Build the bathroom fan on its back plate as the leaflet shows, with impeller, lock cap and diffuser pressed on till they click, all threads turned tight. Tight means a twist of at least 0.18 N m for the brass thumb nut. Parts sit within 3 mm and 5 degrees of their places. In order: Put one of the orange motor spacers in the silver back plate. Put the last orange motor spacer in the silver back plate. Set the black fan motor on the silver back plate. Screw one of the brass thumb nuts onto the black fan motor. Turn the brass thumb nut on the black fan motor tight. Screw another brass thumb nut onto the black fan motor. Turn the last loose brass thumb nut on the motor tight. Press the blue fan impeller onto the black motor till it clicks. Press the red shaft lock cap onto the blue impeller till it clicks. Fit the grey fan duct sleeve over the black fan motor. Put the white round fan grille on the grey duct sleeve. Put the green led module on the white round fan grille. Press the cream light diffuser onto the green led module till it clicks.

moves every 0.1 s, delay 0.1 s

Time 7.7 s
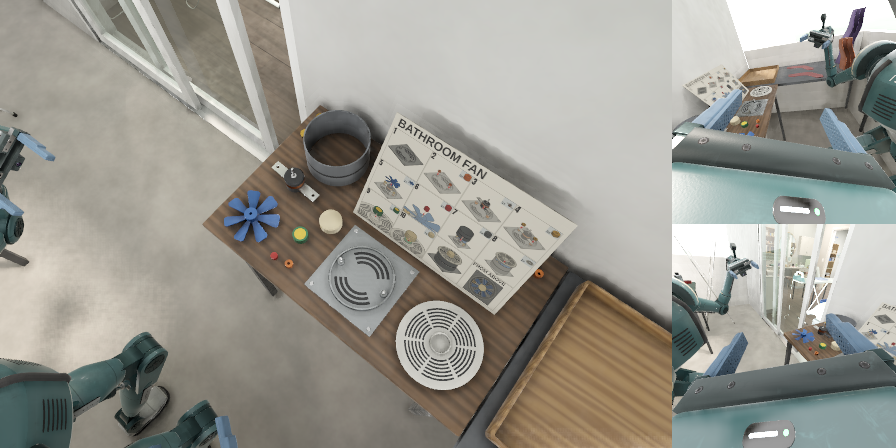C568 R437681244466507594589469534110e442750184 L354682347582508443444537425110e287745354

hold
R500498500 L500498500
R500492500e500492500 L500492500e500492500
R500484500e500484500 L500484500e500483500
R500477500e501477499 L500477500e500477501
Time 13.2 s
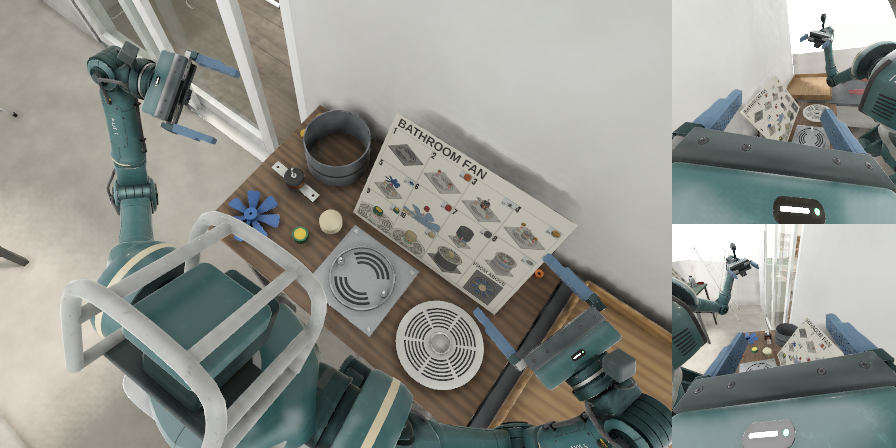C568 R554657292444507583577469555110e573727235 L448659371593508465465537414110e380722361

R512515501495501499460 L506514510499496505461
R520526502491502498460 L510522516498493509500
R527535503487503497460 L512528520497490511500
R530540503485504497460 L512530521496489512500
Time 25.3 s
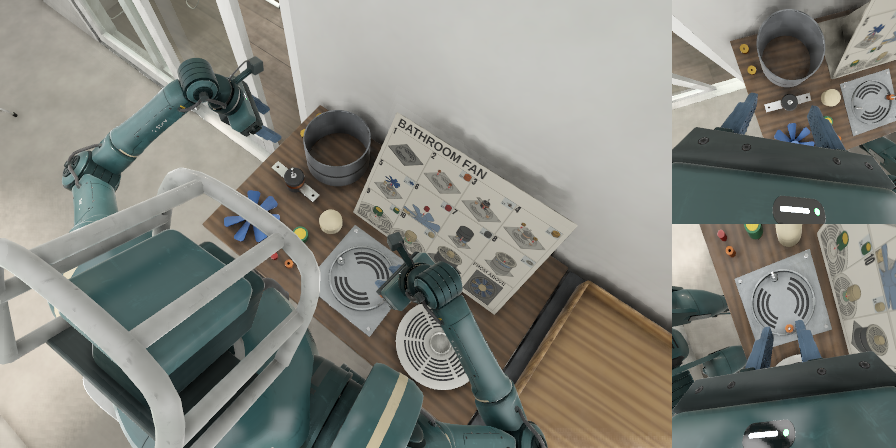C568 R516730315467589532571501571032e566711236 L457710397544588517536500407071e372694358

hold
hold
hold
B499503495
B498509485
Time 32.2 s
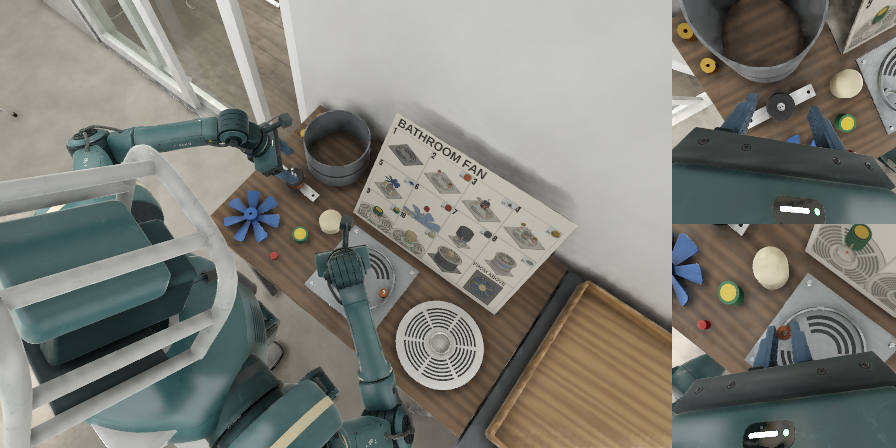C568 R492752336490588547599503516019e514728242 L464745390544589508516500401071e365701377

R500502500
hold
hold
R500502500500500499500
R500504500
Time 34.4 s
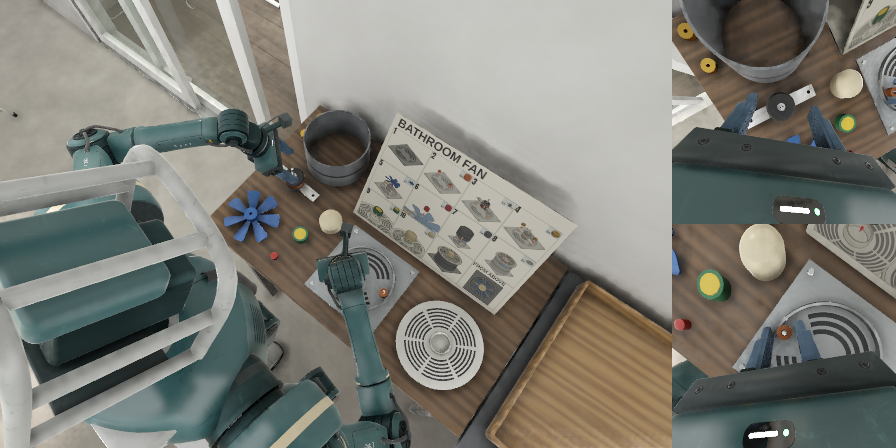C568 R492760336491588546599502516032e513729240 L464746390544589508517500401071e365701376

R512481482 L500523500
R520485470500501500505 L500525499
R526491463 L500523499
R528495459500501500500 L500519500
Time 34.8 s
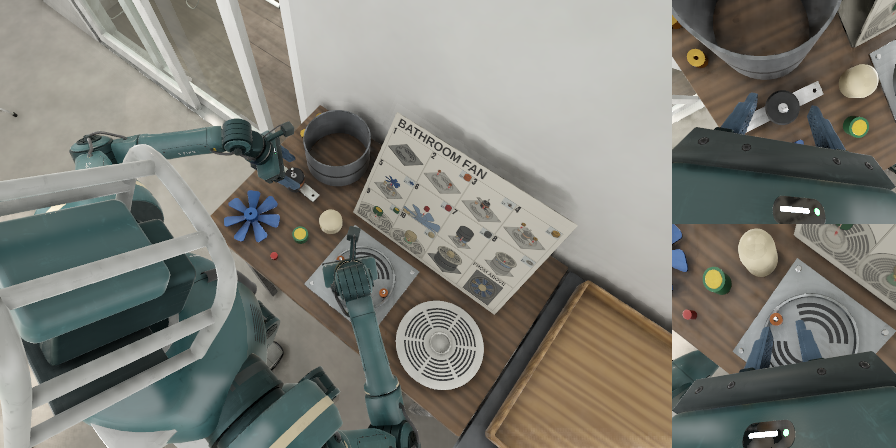C568 R498753327492588547599501515037e519725229 L464756390544589508517500401071e366705374

R529496458500502500500e509481451 L500515500
R529496458500502501500e507477451 L500509500500500500460
R529496458e508472452 L500504500500500500460
R530496458500501500500 L500501500500500500460
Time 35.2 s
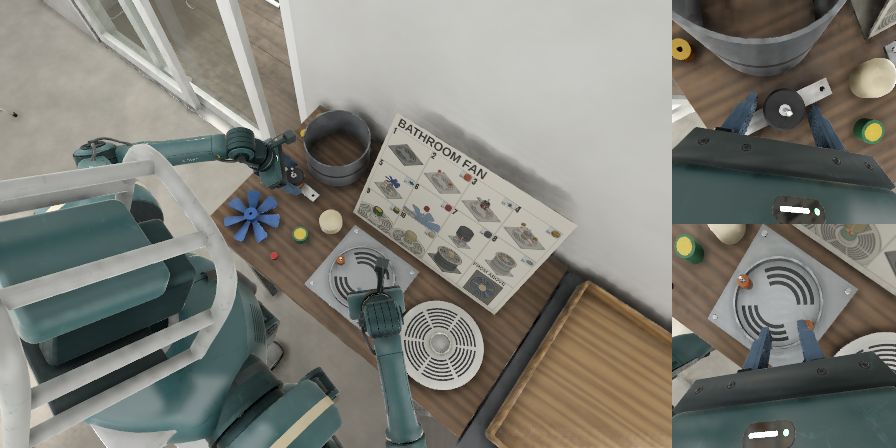C568 R512751310492588547599502513037e525715208 L464761390544589508517500401067e366706372

R530496458500502500500 L500499500500500500460
R529496458 L500499500500500500460
R529497457500501500500 L500499500500500500490
R529497458500502500500 L500499500500500500490
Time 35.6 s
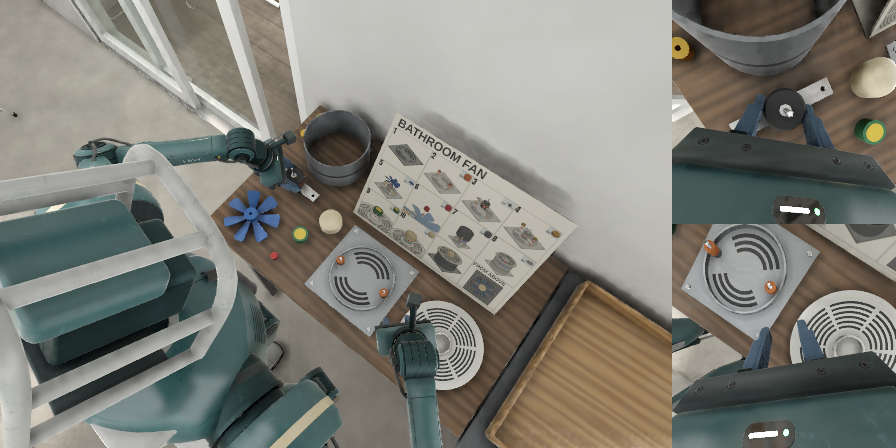C568 R526749292493588547599502511037e528695189 L464761390544589508517500401052e366706372

R527496461 L500499500500500500490
R522496468500501500500
R517498477
R510499487
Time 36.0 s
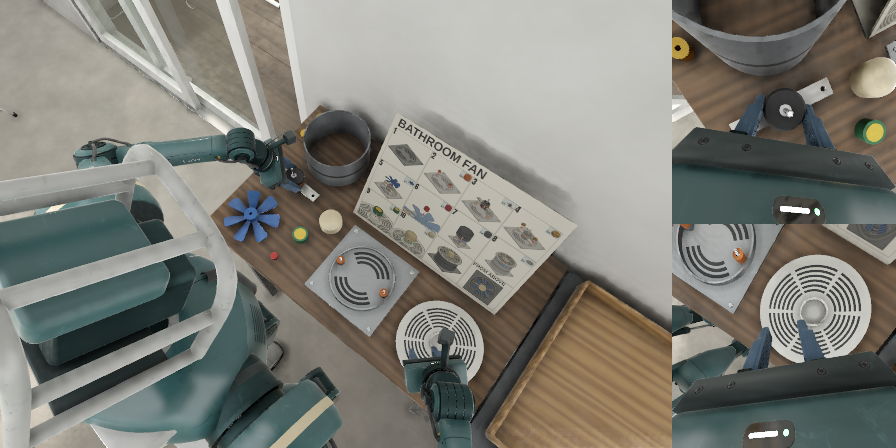C568 R537748278494588547600502509037e532670182 L464761390544589508517500401052e366706372

R504499494
R501500498
hold
hold
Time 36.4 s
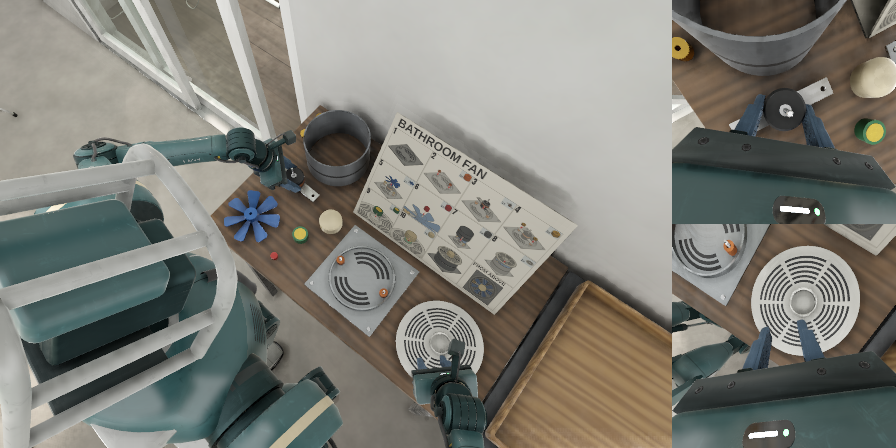C568 R539747276494588547600502509037e533667182 L464761390544589508517500401052e366706372

hold
hold
L500498500
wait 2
L500490500
L501481498
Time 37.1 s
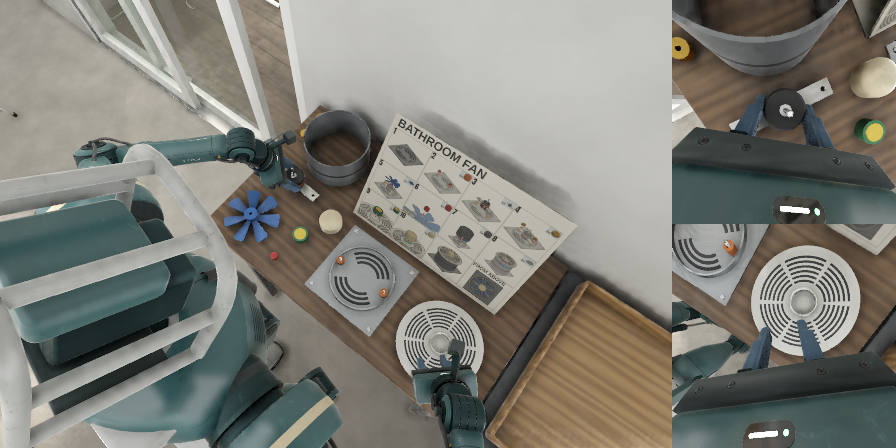C568 R539747276494588547600502509037e533667182 L464760390544589507517500401052e366706373

L506473490500499500500
L512470478
L520477466500499500500
L525489457
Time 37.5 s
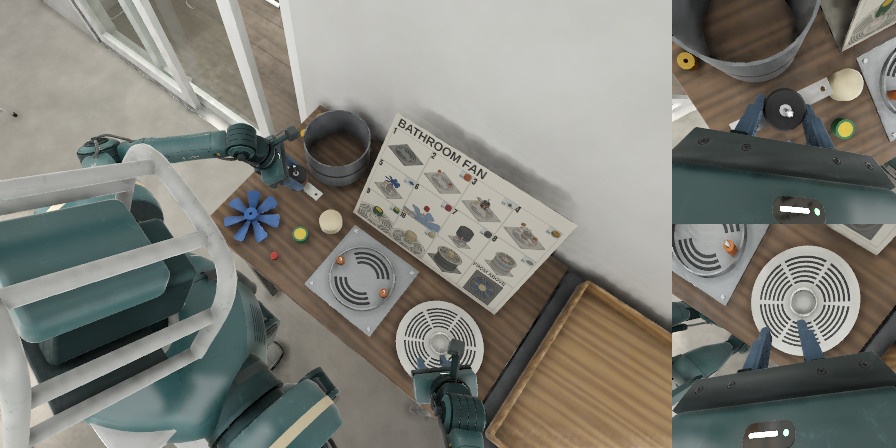C568 R539747276494588547600502509037e533667182 L470749382544589508518500402052e371708374

L527495454500499500500
L527496454
L527495454499499499500
L527495453499499499500e540524479
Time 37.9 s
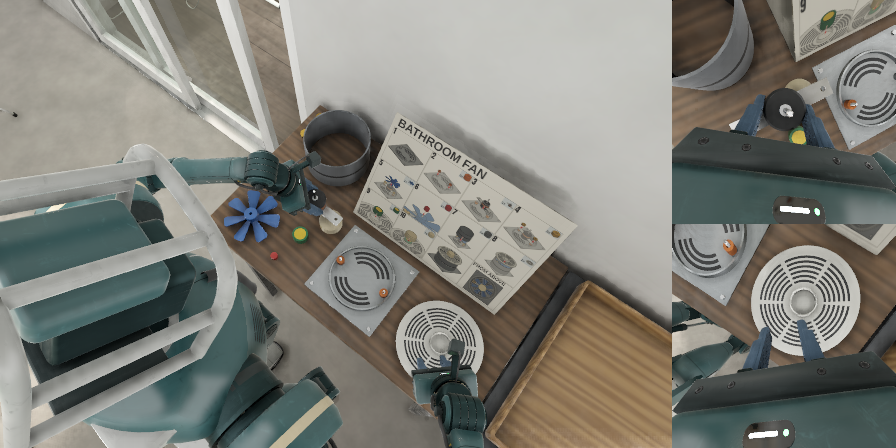C568 R539747276494588547600502509037e533667182 L483747362544589509520500402052e387719369

L527495453
L527496453500499500500
L527495453e544505487
L526496453499499500500e546494498
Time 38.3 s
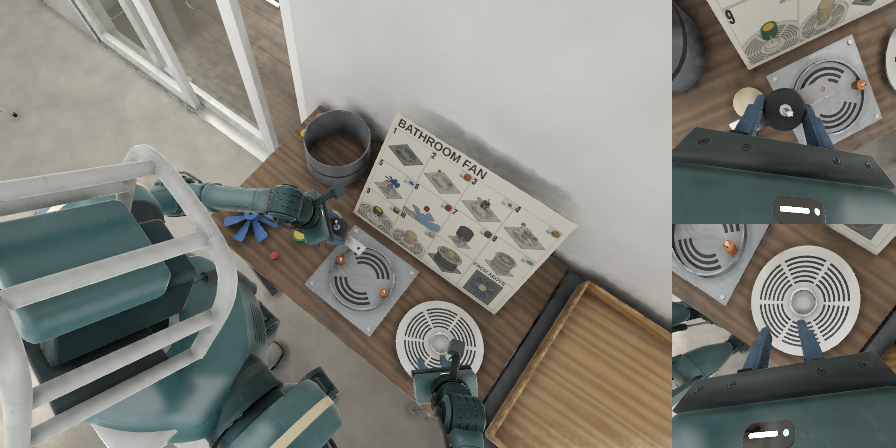C568 R539747276494588547600502509037e533667182 L496746342544589510521500402052e406725362

L526499455e546488502
L524504458500499500500e543487500
L516512471e528489501
L507519485e511493503
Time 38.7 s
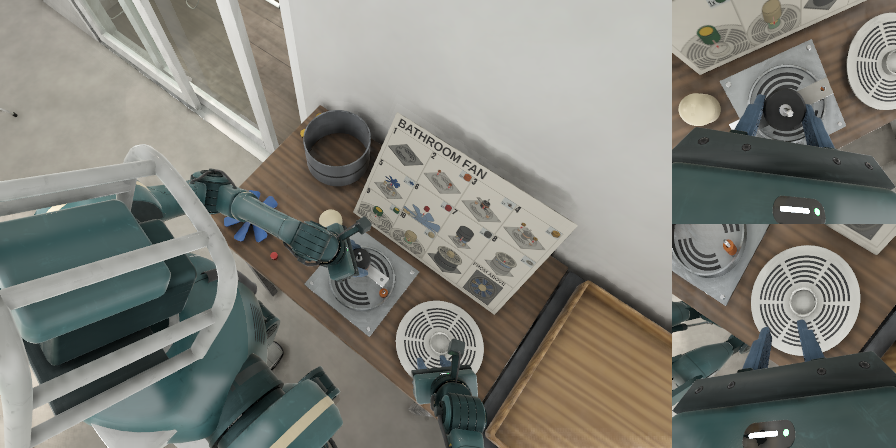C568 R539748275494588547600502509037e533667182 L506748326544589511523501403052e424720363

L502517495e502495505
L500510500e500496506
L500504500e500497504
L499501500
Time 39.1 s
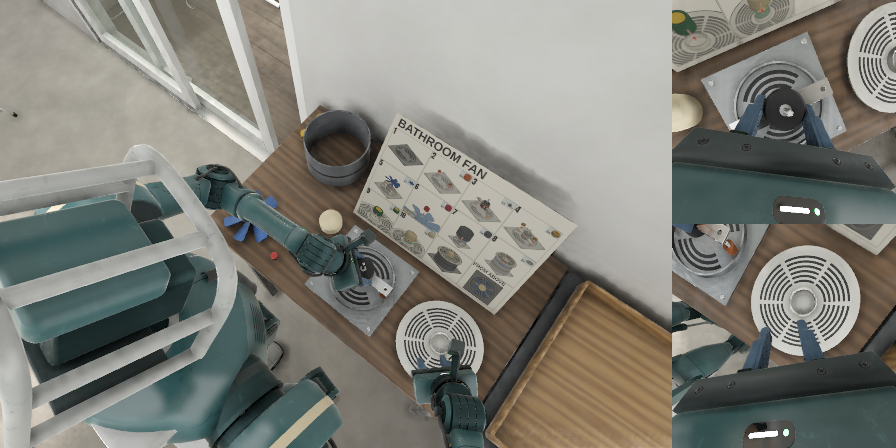C568 R539748276494588547600502509037e533667182 L507754325544589510522500403052e424719365

hold
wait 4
L500500500
hold
hold
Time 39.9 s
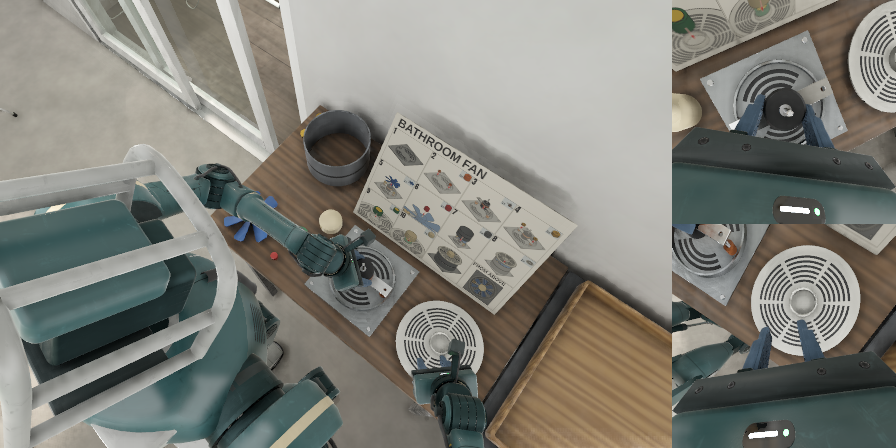C568 R539747276494588547600502509037e533667182 L507754325544589510522500403052e424718365

hold
L499501499
L498503499
L498505500
L499506500
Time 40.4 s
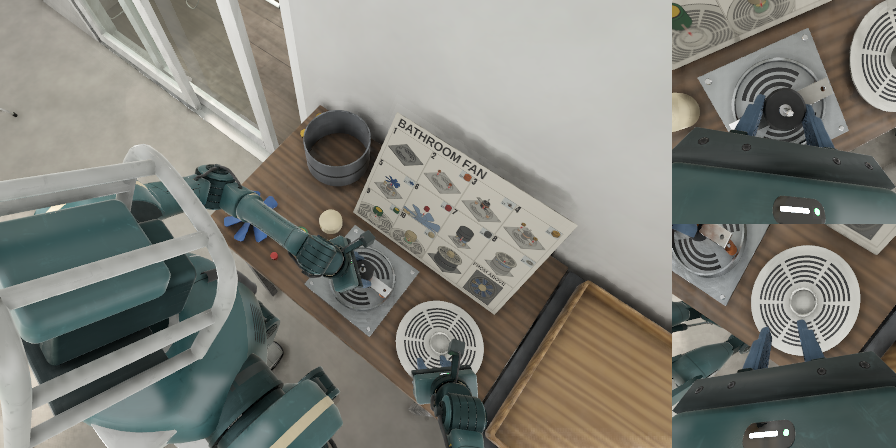C568 R539747276494588547600502509037e533667182 L506756325544589510522500403052e423719364

L500508500
L500508500
hold
hold
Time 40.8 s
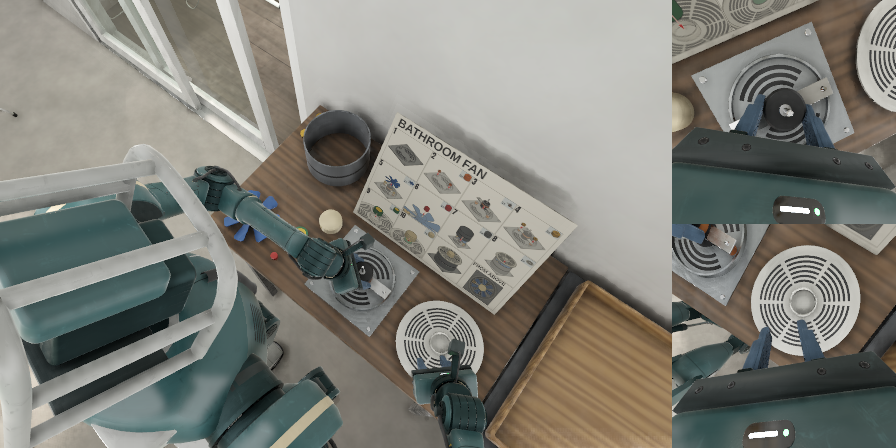C568 R539747276494588547600502509037e533667182 L506759325544589510522500403052e423720364

hold
L500500500500500500513
hold
hold
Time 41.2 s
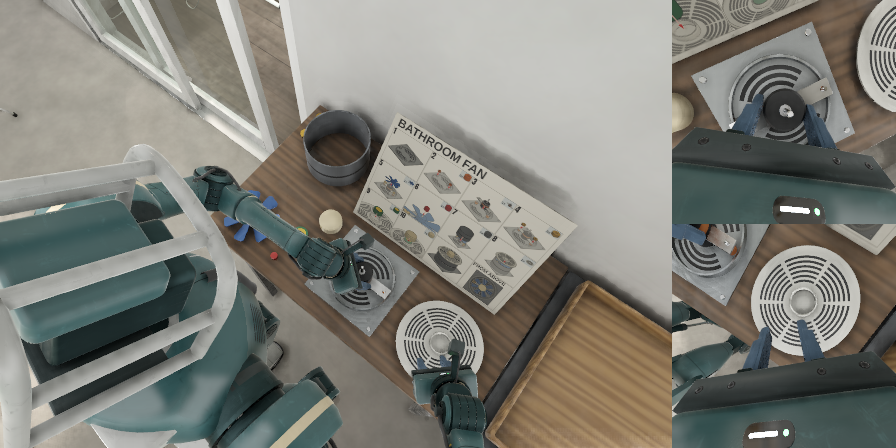C568 R539747276494588547600502509037e533667182 L507759325544589510522500403065e423720364

L500501500
L500500500
L500492500
L499482500
L498470502
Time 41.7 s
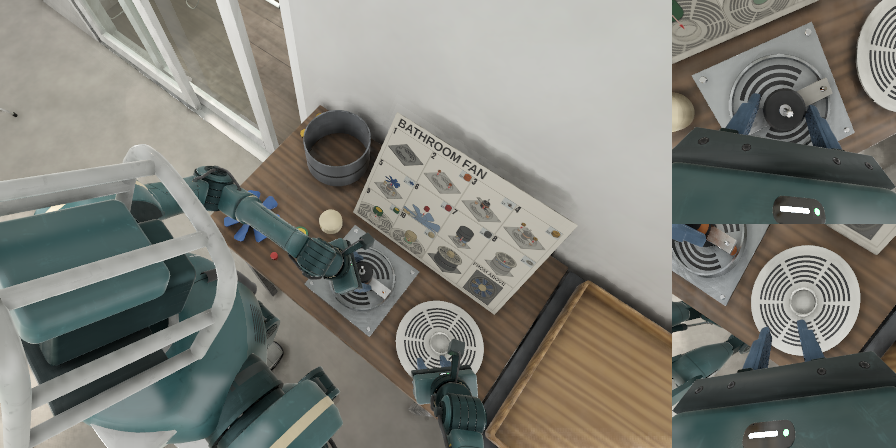C568 R539747276494588547600502509037e533667182 L507756325544589510522500403065e423719365

L496462507e511481518
L488470521501502501500e499476529
L479484535501505503478
L474495542501509505500
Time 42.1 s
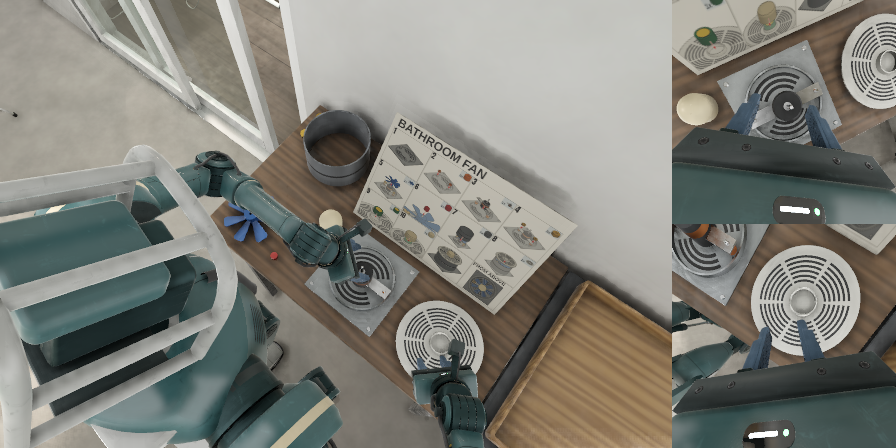C568 R539748275494588547600502509037e533667182 L502744331543590510520501402065e421711375

L473502544501512506500
L473505545502513507500
L473505545502513507500
L472504545502514507500
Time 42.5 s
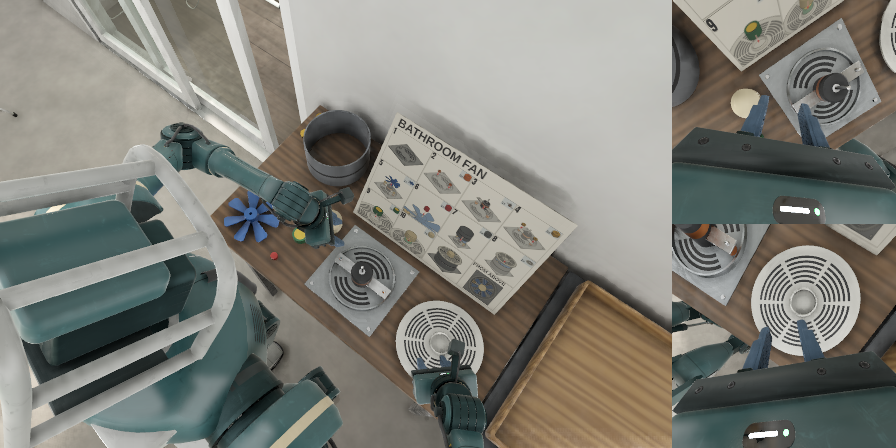C568 R539747276494588547600502509037e533667182 L490744350536593504503504400043e403702385

L472505545502515508500
L472505545503515508500
L472504545503516508500
L471504545502516508500
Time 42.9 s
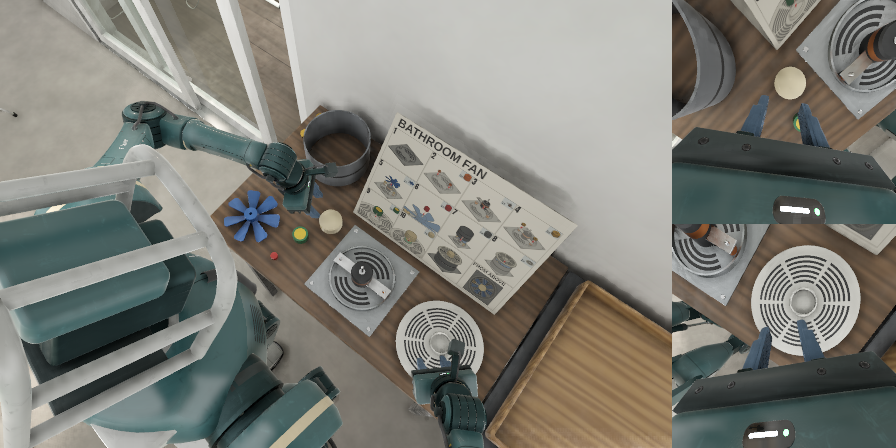C568 R539747276494588547600502509037e533667182 L476746369525597500480506402043e389692390

L472505545502515508500
L473505546503515508500
L474505547503515508500
L476505548502514508500
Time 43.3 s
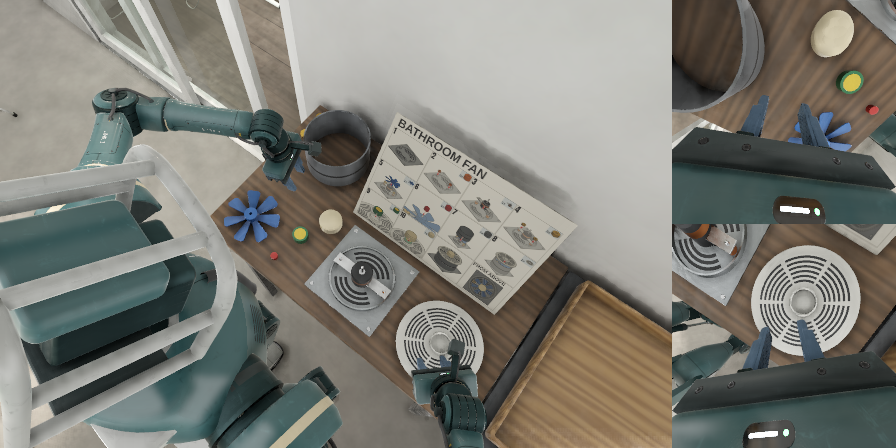C568 R539747276494588547600502509037e533667182 L463749388513599499457504410043e380685391

L480505549502514507500
L487506550502513506500
L495507550502511506500
L510508548502508504500
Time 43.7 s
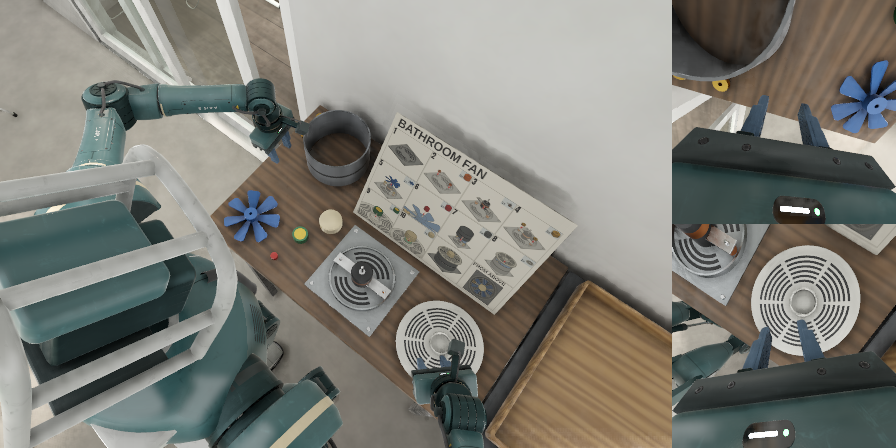C568 R539747276494588547600502509037e533667182 L454751409502600499440500420043e382683392

L523509542
L528511532
L526513522
L520512512
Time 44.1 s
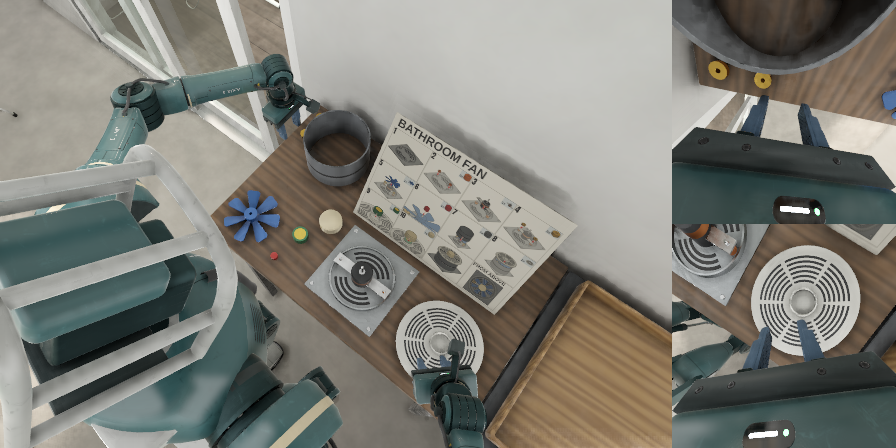C568 R539747276494588547600502509037e533667182 L462755426499600499436499423043e398687393

L514510506
L508506502
hold
hold
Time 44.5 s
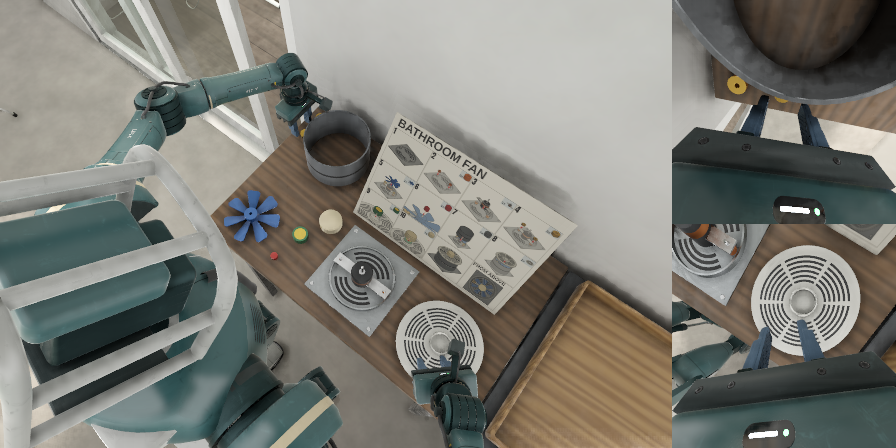C568 R539747276494588547600502509037e533667182 L467759429499600500436500423043e403688392

hold
L502506499
L504511498500501501500
L503514498
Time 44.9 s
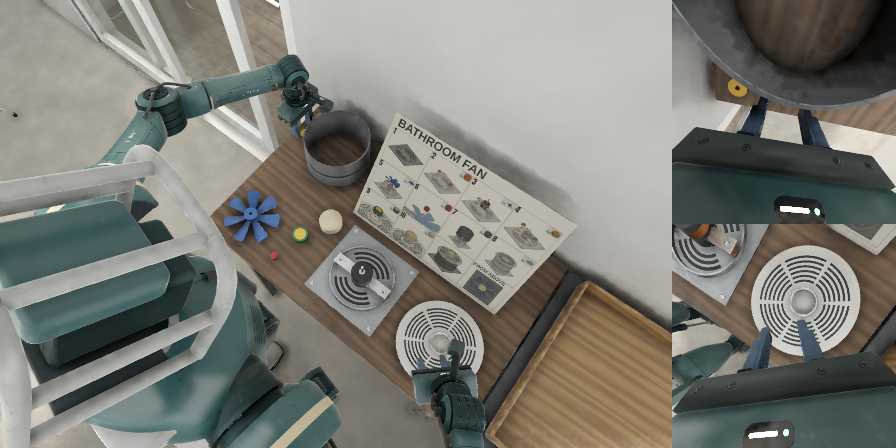C568 R539747276494588547600502509037e533667182 L468761429499600500436499423043e405689392

L502513499
L500512500
L500510500
L500506500
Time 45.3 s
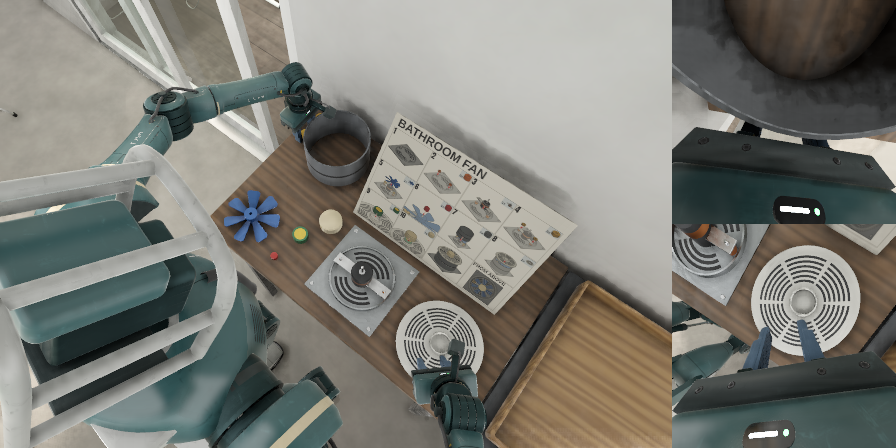C568 R539747276494588547600502509037e533667182 L468766428499600500436499424043e407691391

hold
hold
L500500500500500500460
L500500500500500500460
L500500500500500500462
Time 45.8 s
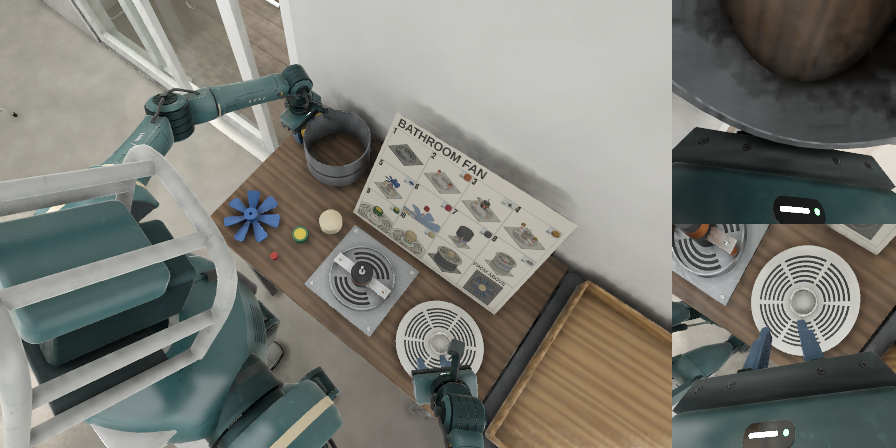C568 R539747276494588547600502509037e533667182 L468767428499600500436499424034e407691391

hold
hold
hold
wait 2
L499493500
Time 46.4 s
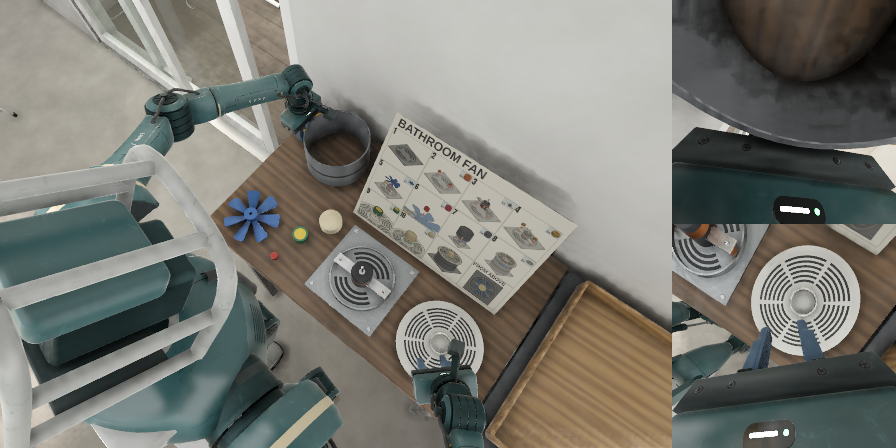C568 R539747276494588547600502509037e533667182 L468767428499600500436499424025e407691391

L498484500
L494474498
L489469493500498500500
L480472480500493500500
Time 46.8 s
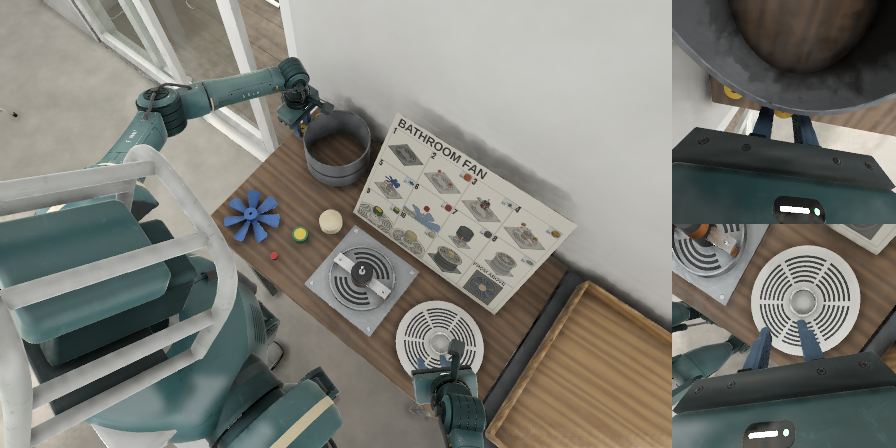C568 R539747276494588547600502509037e533667182 L466757427499600501436500423025e401687393

L473478466500488500500
L474483457499485500500
L481485452499483500500
L491487449499483501500
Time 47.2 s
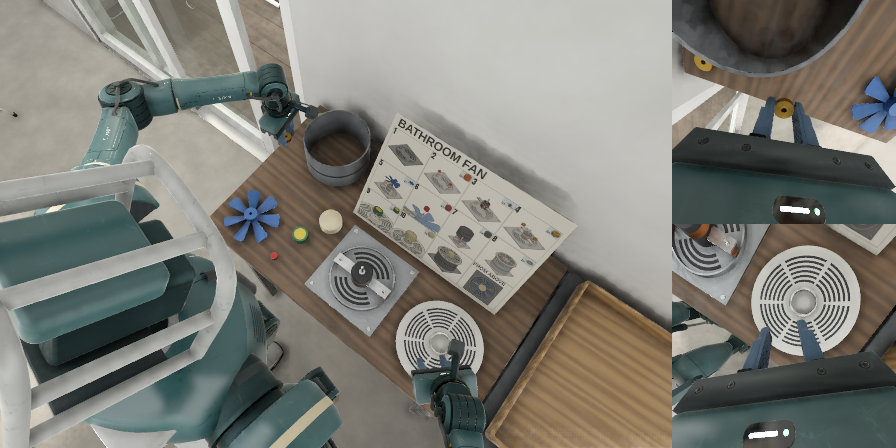C568 R539747276494588547600502509037e533667182 L457749409500600501454501411025e384684392

L499488448499482501500
L507489450499482500500e506502500
L513491451499482500500e515504501
L517492452499482500500e522509500
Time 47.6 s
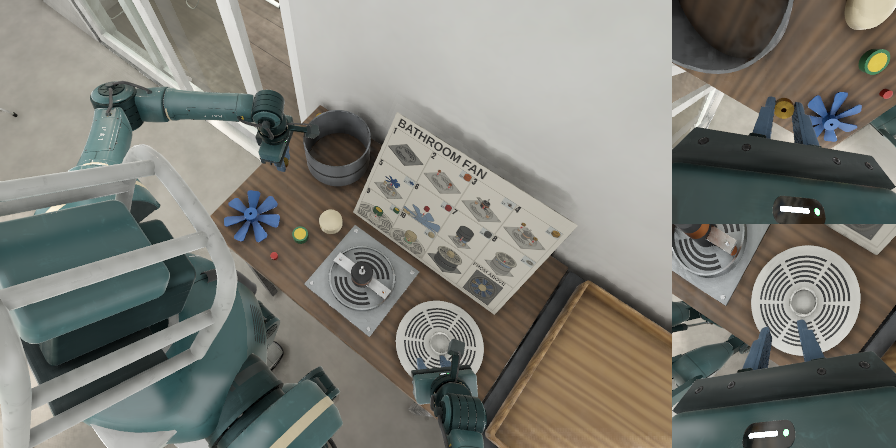C568 R539747276494588547600502509037e533667182 L460744388500600500479500402025e385684392

L517493454499482501500
L517493455500482500500
L517493456500482500500
L517494456500482500500
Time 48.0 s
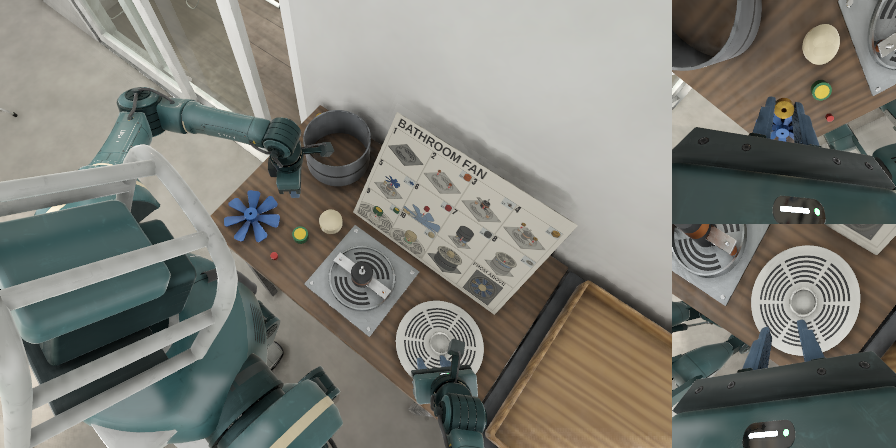C568 R539747276494588547600502509037e533667182 L469740368500600500506500400025e398690392

L519494457500482500500
L522494458499483500500
L524495459499483500500e542507487
L526496460500482500500e544499487
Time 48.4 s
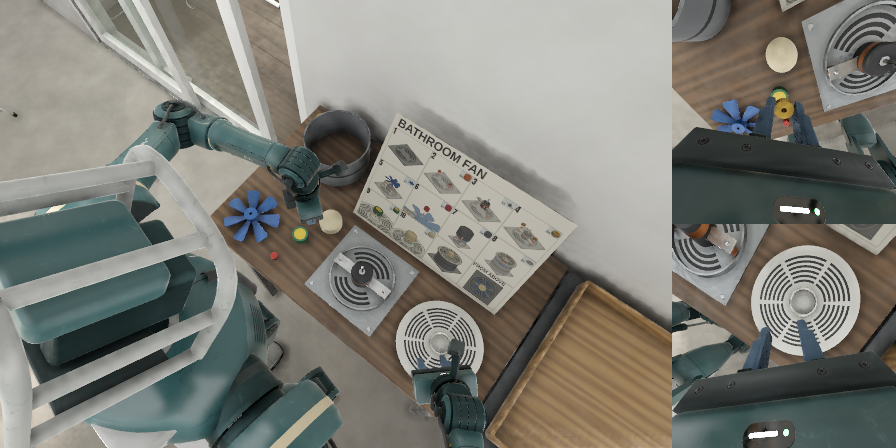C568 R539747276494588547600502509037e533667182 L479738350500600499532500405025e415695388

L528496461500482500500e545492487
L531497462500482500500e545495482
L533499462500482500500e544495478
L536500463500482500500e544492474
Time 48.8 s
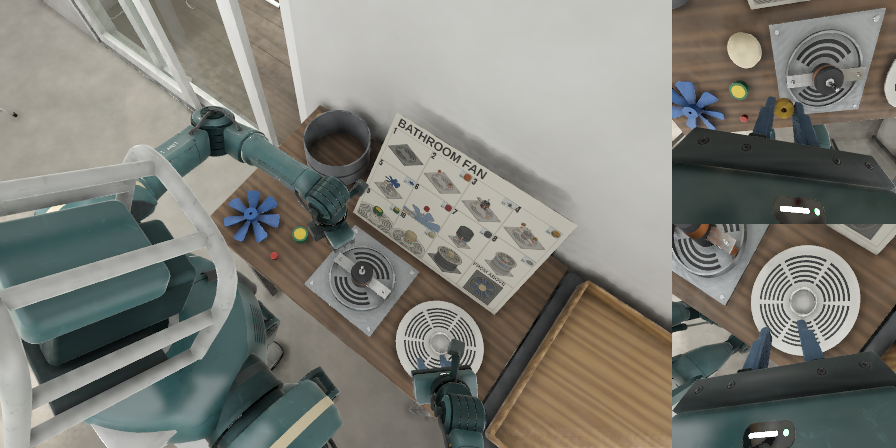C568 R539747276494588547600502509037e533667182 L493737334499600500556500417025e435693381

L539500465500482499500e541495470
L540503465499483499500
L539509466499484499500
L533523472500485499500
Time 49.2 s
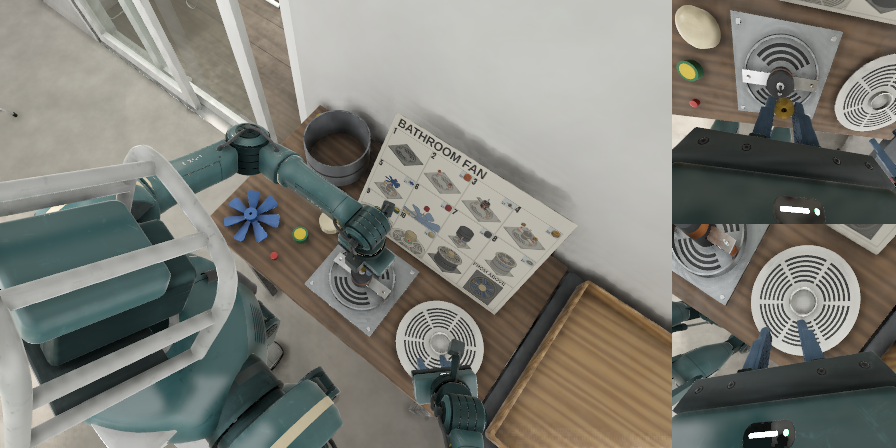C568 R539747276494588547600502509037e533667182 L511739320499600500576500434025e453692367

L524535480500487499500
L513536490500492499500
L504530497
L500521500
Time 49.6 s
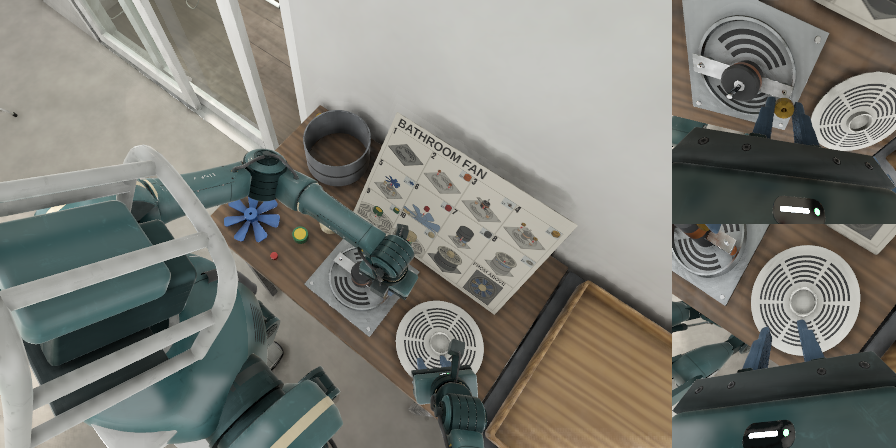C568 R539747276494588547600502509037e533667182 L518753314500600500583500445025e456697358

L500512501500500500500
L500505501
hold
hold
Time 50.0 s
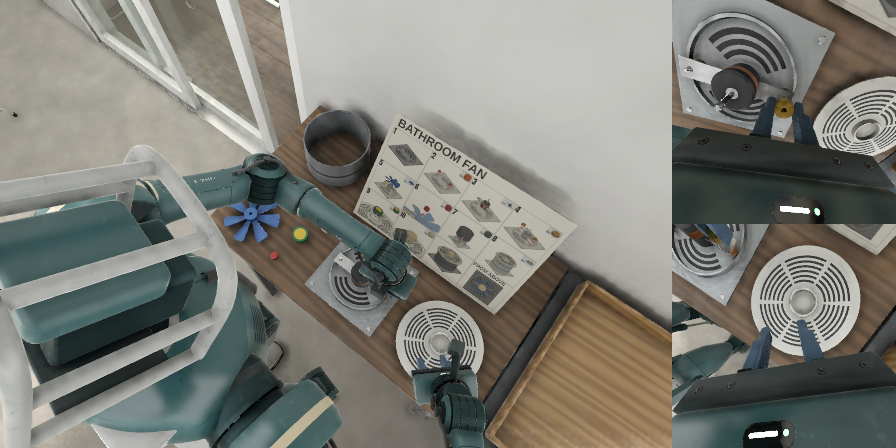C568 R539747276494588547600502509037e533667182 L518756315500600500583500445025e456698357

L500502500
L501504501
L501505501
L501506500
L500506499
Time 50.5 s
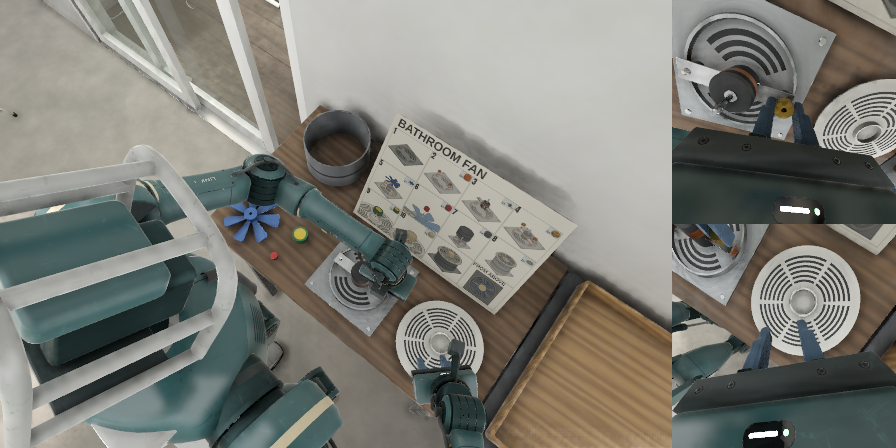C568 R539747276494588547600502509037e533667182 L518758315500600500583500445025e456699357

L500505500500503500500
L500503500500522500500
L500503500500543499500
L500503500500553499500
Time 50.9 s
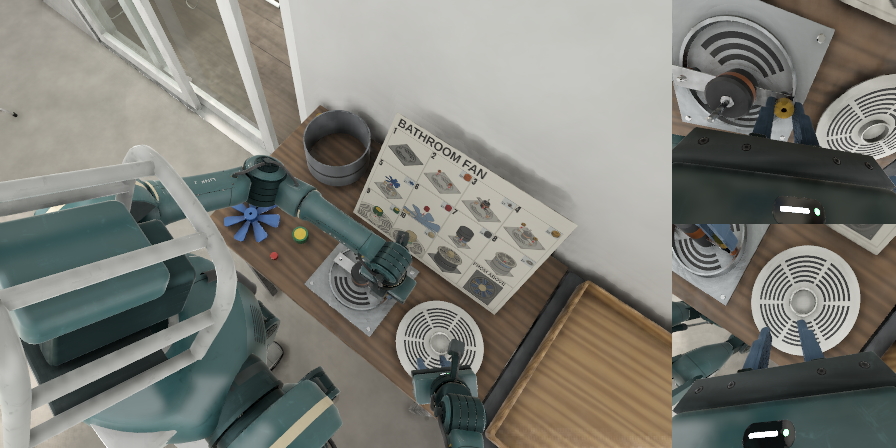C568 R539747276494588547600502509037e533667182 L518759315500600500569500427025e457697358

L500503500500555500500
L500503500500555500500
L500503500500555500500
L500502500500555500500
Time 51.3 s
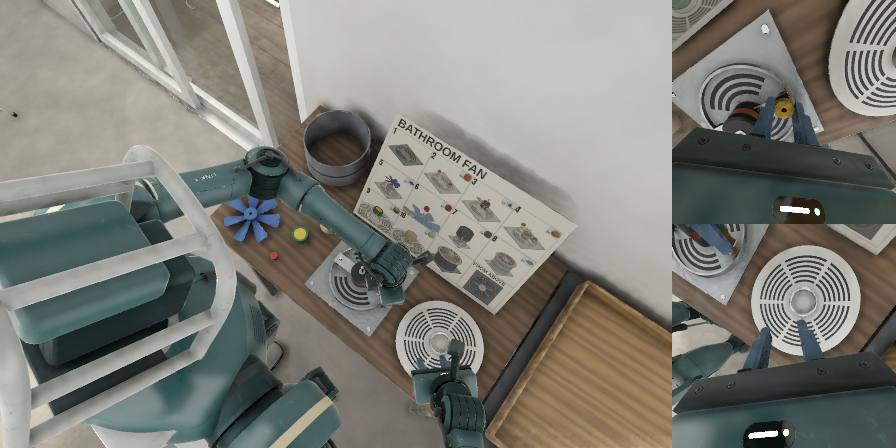C568 R539747276494588547600502509037e533667182 L518759315500600500495500400025e459692359

L500502500500555499500
L500502500500555499500
L500502500500555500500
L500502500500556500500
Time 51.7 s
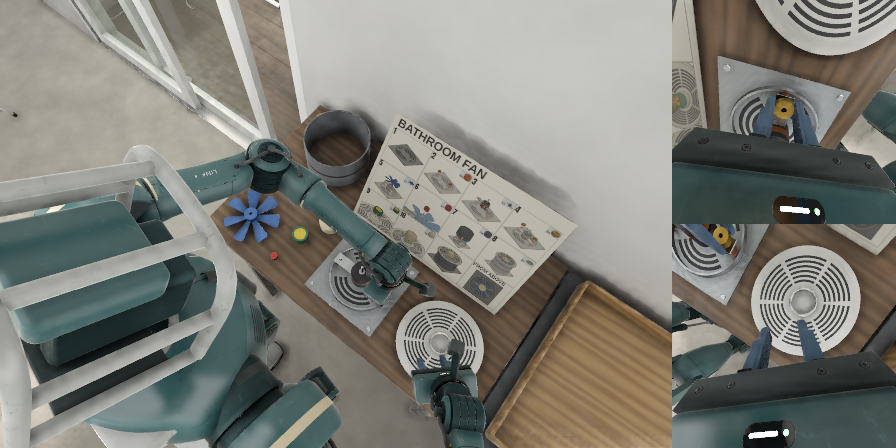C568 R539747276494588547600502509037e533667182 L518759315500600500424500435025e460688360

L500502500500556499500
L500502500500555499500
L500502500500555499500
L500502500500555499500
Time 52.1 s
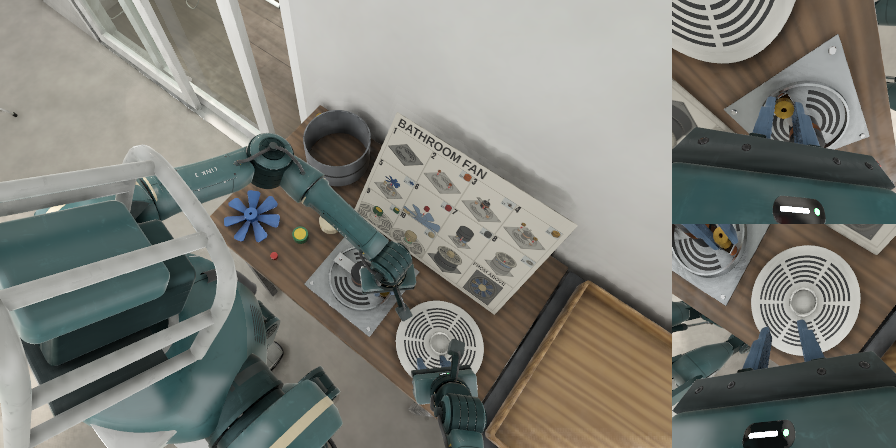C568 R539747276494588547600502509037e533667182 L518759315500600500401500512025e461684360

L500502500500555499500
L501502500500555499500
L501502500500555499500
L501502500500555499500
